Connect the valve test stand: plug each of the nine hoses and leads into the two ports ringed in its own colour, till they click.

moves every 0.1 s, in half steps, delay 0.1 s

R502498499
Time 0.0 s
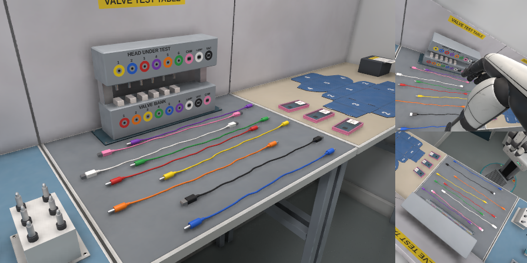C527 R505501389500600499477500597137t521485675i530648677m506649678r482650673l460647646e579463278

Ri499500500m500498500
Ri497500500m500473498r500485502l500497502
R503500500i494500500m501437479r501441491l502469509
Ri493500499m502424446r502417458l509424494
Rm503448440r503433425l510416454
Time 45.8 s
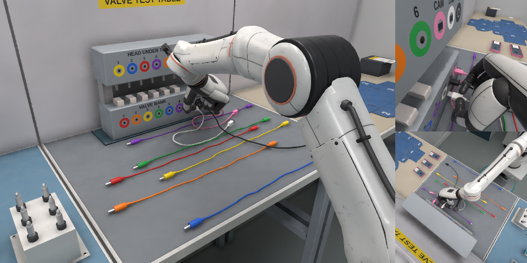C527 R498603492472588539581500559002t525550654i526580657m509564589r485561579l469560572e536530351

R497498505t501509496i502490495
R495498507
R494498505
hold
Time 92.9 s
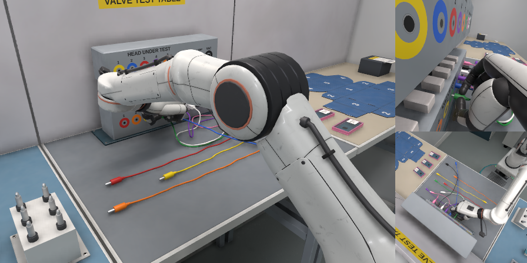C527 R472603478493582556581473551000t523552655i526579657m509564590r486561580l468559572e518535345

hold
hold
hold
R501496502t504518491i503482489
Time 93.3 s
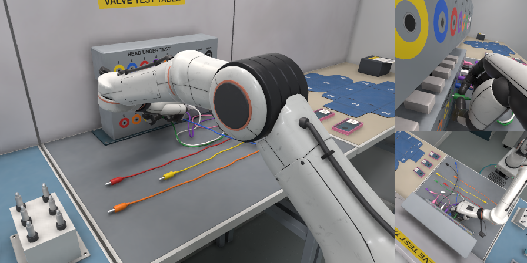C527 R472603478493582556582473551000t524552655i527579657m509564589r486561580l468559572e518536346

R503498500t502508496i501492495
R504498499t501500500i501500500
Rt500499500i501501500
R503498497t500498500i500502500
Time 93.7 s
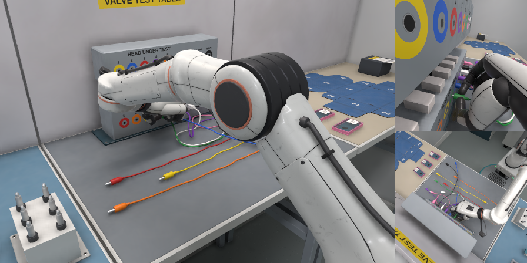C527 R472603478492582556581473551000t524551655i527579657m509564589r486561580l468559572e518535345

R505500493500498500500t500497500i500503500
R510502487501494502500t500497500i500503500
R518502480501490502500t501504500i500496500m499498516r500496514l502496512
R518500478501490502500t501507500
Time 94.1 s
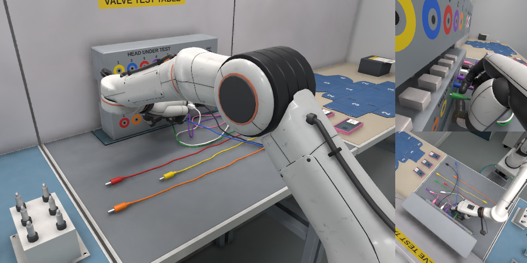C527 R473603476490582557580473553004t524548655i527582657m509564590r486560580l469559573e520533344

R513500481501492502500i500494500m500499512
R507500489t500500499i500498500
Rt501507496i501491495m500500499r500501499l500500499
R500496500t502516492i503484490m500500496r500500496l500500497
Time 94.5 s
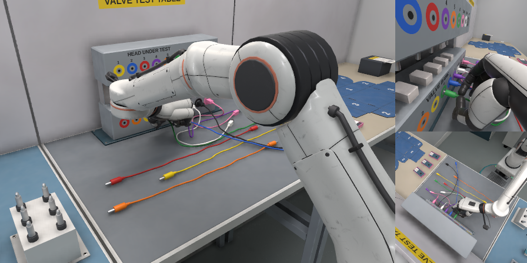C527 R475604473487581557577473557000t525554654i527576657m509561605r486557593l470555584e524528340

R497494503t503522488i504479486m500500495r500500496l501501496
R494494505m500500495r500500496l501501496
R489498509t504522488m500500495r500500496l501501496
R486498511m500500496r500501496l501501497
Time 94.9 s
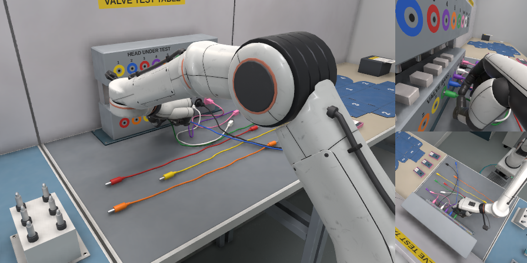C527 R475603474488582557578473556000t524556654i527576657m509562599r486557588l470556579e523528341

R485496513i504478486m500500496r500501496l500501497
R488494510m500500496r500501496l500501497
R489494506t506522487m500500496r500501496l500501497
Ri505477485m500501496r500501497l500501497
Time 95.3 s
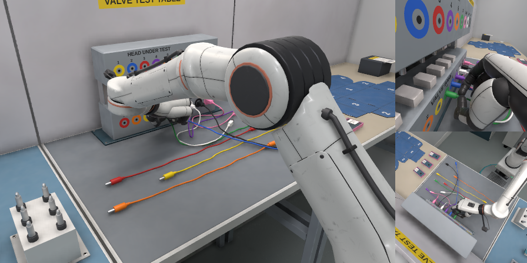C527 R474603475488582556578473556000t522556654i527576657m509562593r486558583l470558575e522530342

hold
Ri505477485m500502498r499502498l500501498
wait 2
R497496503t505515492i503485490m500500503r500499502l501499502
R503498497t504500498i501500496m500498510r500499506l501497507
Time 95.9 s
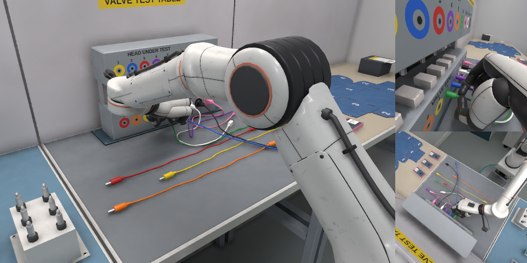C527 R474603475488582557578473556000t521556654i526576657m509564589r486560580l469559572e522530342

R506498495500498500500t502490500i498511499m500499509r500498511l501498508
R506496492t502488501i498513500m500498511l501498509
R508488488i497511502m500500503r500499507
R511480485t500496501i499504501m499500503r500500503
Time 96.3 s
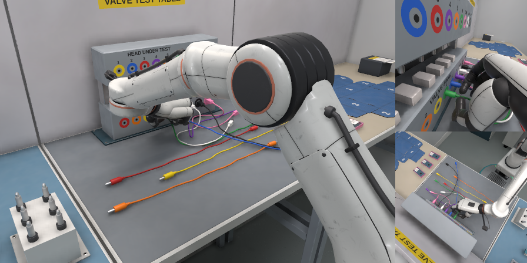C527 R474603474487581557577473557004t524548654i526585656m509562600r486558590l470556581e523528341

R518470478i499500500m499500503r500500502l500500502
R523458471m500500503l500500501
R531450459t500501500m500500502
R539450450497496500500
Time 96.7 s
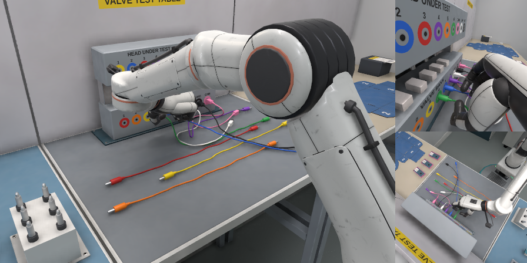C527 R478597470487581557577473557010t524544655i525589657m509561605r486557594l469556585e527523336

R544454446486478499500
R542464447473460496500
R536476455469454494500
R523488462471454493500
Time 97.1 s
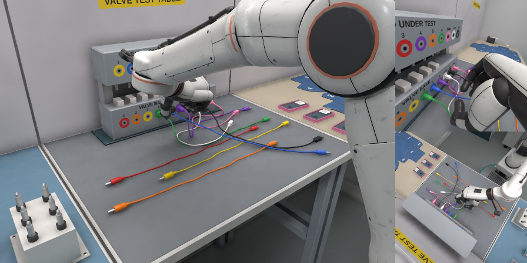C527 R486588458480586546567478571009t524545655i525589657m509561605r486557594l469556585e540511323

R519496466475454492500
R516498466481456492500
R515500464482458494500
R512504467486458496500
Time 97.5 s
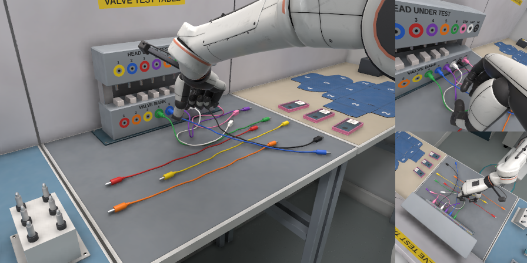C527 R489587449474594521537490592009t524545655i525589657m509561605r486557594l469556585e550507316

R512508467490458498500
R509512467493460501500
R507512468493462504500
R507516471494462505500
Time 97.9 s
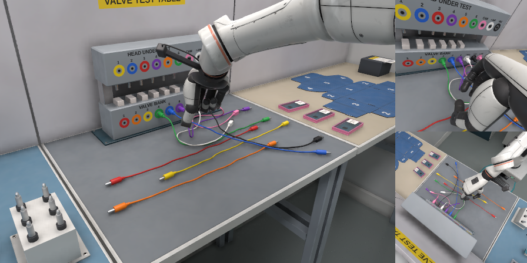C527 R491589440473596505507497600009t524545655i525589657m509561605r486557594l469556585e554506312

R506516472495464507500
R506518472495466509500
R504520471495466512500
R503524469493466514500
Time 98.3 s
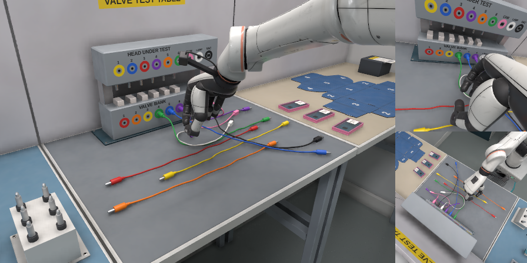C527 R492593433469595494479500598009t524545655i525589657m509561605r486557594l469556585e556505312

R499530467493462516500
R496534464491460518500
R493540467490460516500
R490542469489464515500
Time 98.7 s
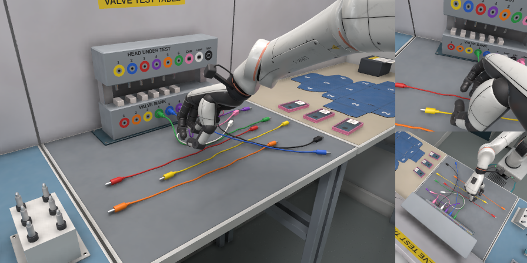C527 R491599426463591480452500588009t524545655i525589657m509561605r486557594l469556585e557507317

R491534476490474510500
R495518488
R499506496
hold
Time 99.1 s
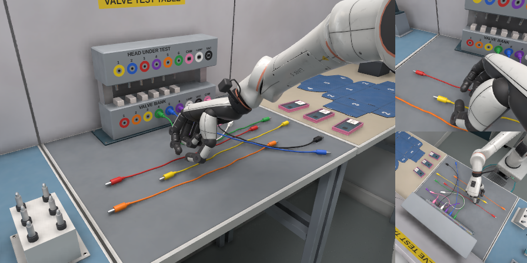C527 R489605420462587468436500577009t524545655i525589657m509561605r486557594l469556585e557509325

hold
hold
R487506487
R472514476
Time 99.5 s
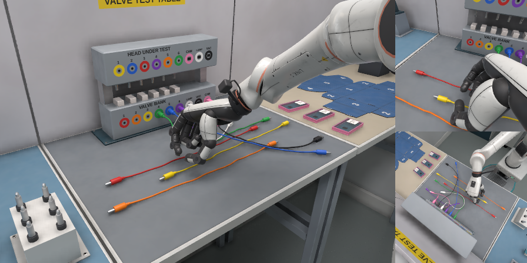C527 R489606420462587468436500577009t524545655i525589657m509561605r486557594l469556585e557510326

R464522465
R464528465501502502500t500502500i500497500
R475532476t500505500i501495500
R491530489i501495500
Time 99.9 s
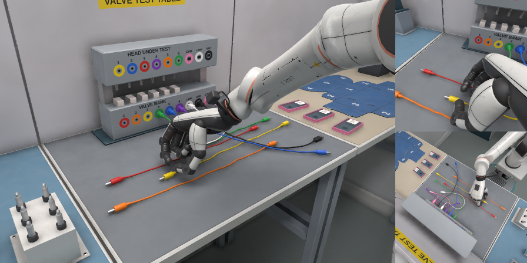C527 R482611414461586468437500577008t524546655i525588657m509561605r486557594l469556585e555509324

R500522497500500500500i501495500
R502512499t500503500i500495500
R502508499i500495500
Rt499503500i500495500
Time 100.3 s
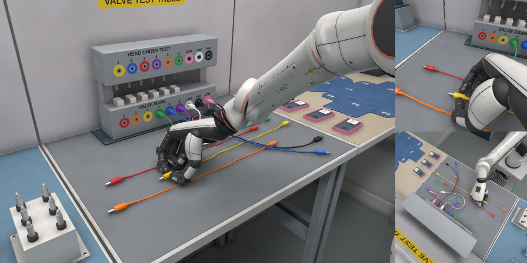C527 R481615413461587468437500578001t525550655i526582657m509561605r486557594l469556585e554509325

Rt499502498i500497498r500500499
Rt500507496i501493496m500500496r500500496l501501497
Rt500512494i502488493l501501496
R502502499t500511495i502490495m500500495r500500496
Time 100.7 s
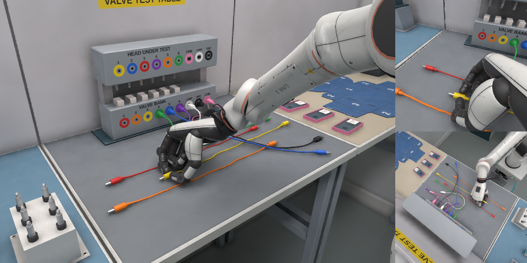C527 R481615413461587469437500578000t526550654i526580656m509561604r486557592l470556584e554509325

R500494497t500510496m500500495r500500496l501501496
R496488495i502492497r500500496
R494482492t500508497i501494497m500500496r500501496l501501497
R487478487t500504499i500497499m500500496r500501496l500501497
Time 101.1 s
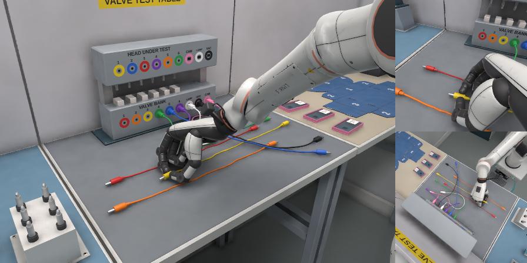C527 R480615413461587468437500578000t525551654i527579656m509562598r486557587l470557578e554509324

R480478482t501503499m500500496r500501496l500501497
R480482482t501503499m500500496r500501496l500501497
R483484486502502499500m500501497l500501497
R479476497503512495500m500502498r499502498
